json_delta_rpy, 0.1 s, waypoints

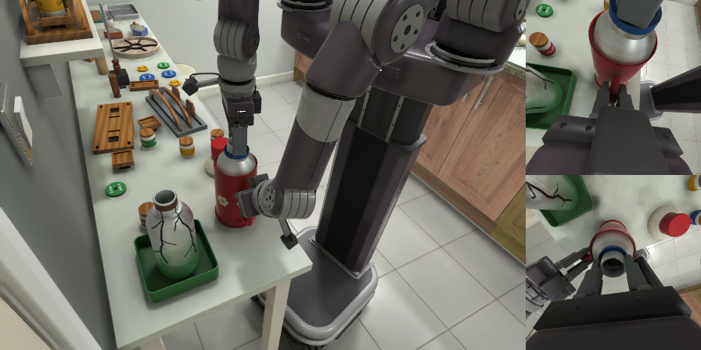R 353 -85 1023, 0 0 -100, -49 -87 0, 41. L 380 -13 925, -21 -69 -69, -96 30 0, 18. Base. Camera 718 369 1454, -52 -53 -67, -74 67 4

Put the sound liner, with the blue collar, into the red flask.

{"right": {"position": {"x": -1.3, "y": -0.1, "z": -6.9}, "rotation": {"roll": 0.1, "pitch": 0.3, "yaw": -0.4}, "grip": 0.37}, "left": {"position": {"x": 0.1, "y": -0.2, "z": -0.4}, "rotation": {"roll": 0.1, "pitch": 0.0, "yaw": 0.3}, "grip": 0.00}, "base": {"forward": 0.4, "left": 0.2, "turn_left": 0.0}}
